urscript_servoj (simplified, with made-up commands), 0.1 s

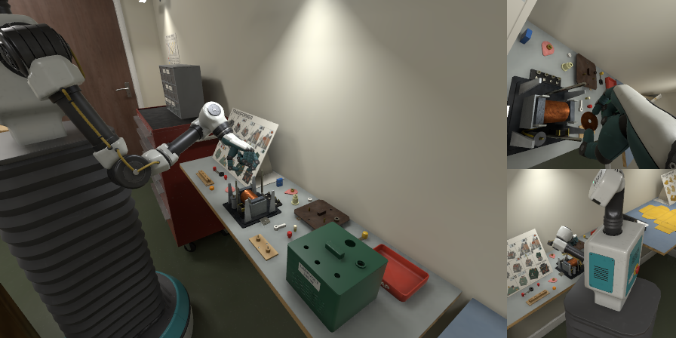R joints 10 15 99 -27 -99 38, 396 -428 960, -31 -23 -92, 59 -81 0, 16, tips 17 25 106, 17 68 108, 6 45 65, -10 41 58, -22 41 52. Torso joints 455. Base. Camera -126 -932 1333, 68 59 -44, 65 -76 -3
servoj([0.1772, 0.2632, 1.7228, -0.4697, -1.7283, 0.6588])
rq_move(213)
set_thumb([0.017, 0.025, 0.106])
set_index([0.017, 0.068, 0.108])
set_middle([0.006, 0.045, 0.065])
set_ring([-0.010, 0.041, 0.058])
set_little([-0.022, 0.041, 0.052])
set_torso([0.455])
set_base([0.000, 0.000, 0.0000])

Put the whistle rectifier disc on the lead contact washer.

servoj([0.1735, 0.2705, 1.7251, -0.4601, -1.7275, 0.6622])
rq_move(252)
set_thumb([0.017, 0.027, 0.105])
set_index([0.018, 0.064, 0.106])
set_middle([0.006, 0.044, 0.065])
set_ring([-0.010, 0.042, 0.057])
set_little([-0.021, 0.041, 0.052])
set_base([0.006, 0.028, 0.0239])
